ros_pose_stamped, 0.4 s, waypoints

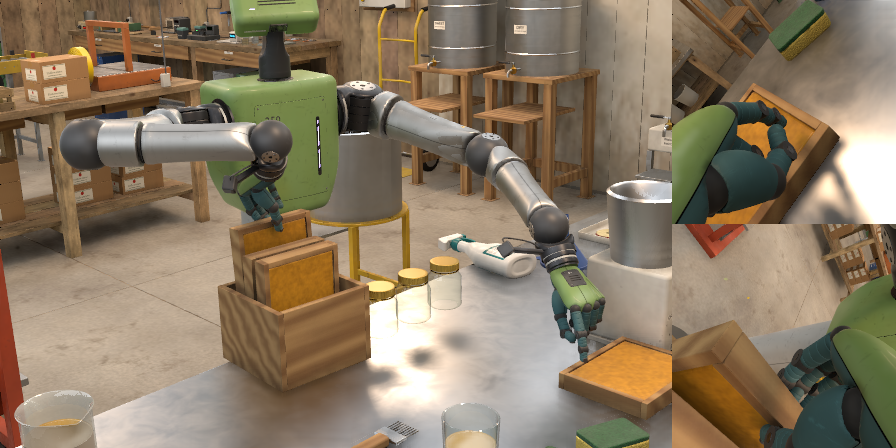R 355 -197 1107, -6 40 -92, -99 -16 -1, 21, tips 15 25 124, 21 60 125, 4 62 125, -12 62 122, -28 57 110. L 783 175 907, 6 -2 -100, -96 26 -6, 0, tips 33 -78 94, 29 -110 121, 5 -40 64, -10 -38 59, -22 -37 55. Camera 1857 -992 1626, -81 51 -30, 54 84 -4
right_pose: {position: {x: 0.3548, y: -0.1967, z: 1.1070}, orientation: {x: -0.748, y: 0.632, z: 0.153, w: 0.136}}
right_gripper: {position: 0.0215}
right_thumb: {thumb_x: 0.0145, thumb_y: 0.0246, thumb_z: 0.1242}
right_index: {index_x: 0.0209, index_y: 0.0600, index_z: 0.1254}
right_middle: {middle_x: 0.0037, middle_y: 0.0621, middle_z: 0.1254}
right_ring: {ring_x: -0.0120, ring_y: 0.0621, ring_z: 0.1218}
right_little: {little_x: -0.0277, little_y: 0.0571, little_z: 0.1096}
left_pose: {position: {x: 0.7835, y: 0.1752, z: 0.9065}, orientation: {x: -0.609, y: 0.792, z: -0.026, w: 0.017}}
left_gripper: {position: 0.0000}
left_thumb: {thumb_x: 0.0327, thumb_y: -0.0781, thumb_z: 0.0943}
left_index: {index_x: 0.0287, index_y: -0.1096, index_z: 0.1214}
left_middle: {middle_x: 0.0054, middle_y: -0.0401, middle_z: 0.0641}
left_ring: {ring_x: -0.0098, ring_y: -0.0376, ring_z: 0.0588}
left_little: {little_x: -0.0219, little_y: -0.0373, little_z: 0.0547}

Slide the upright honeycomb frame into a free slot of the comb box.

right_pose: {position: {x: 0.3523, y: -0.1978, z: 1.0716}, orientation: {x: -0.749, y: 0.631, z: 0.145, w: 0.142}}
right_gripper: {position: 0.0065}
right_thumb: {thumb_x: 0.0135, thumb_y: 0.0536, thumb_z: 0.1142}
right_index: {index_x: 0.0200, index_y: 0.0421, index_z: 0.1183}
right_middle: {middle_x: 0.0040, middle_y: 0.0523, middle_z: 0.1213}
right_ring: {ring_x: -0.0120, ring_y: 0.0571, ring_z: 0.1205}
left_pose: {position: {x: 0.7832, y: 0.1752, z: 0.9067}, orientation: {x: -0.609, y: 0.792, z: -0.026, w: 0.017}}
left_thumb: {thumb_x: 0.0327, thumb_y: -0.0782, thumb_z: 0.0942}
left_index: {index_x: 0.0292, index_y: -0.1091, index_z: 0.1211}
left_middle: {middle_x: 0.0054, middle_y: -0.0402, middle_z: 0.0647}
left_ring: {ring_x: -0.0101, ring_y: -0.0375, ring_z: 0.0586}
left_little: {little_x: -0.0220, little_y: -0.0369, little_z: 0.0553}
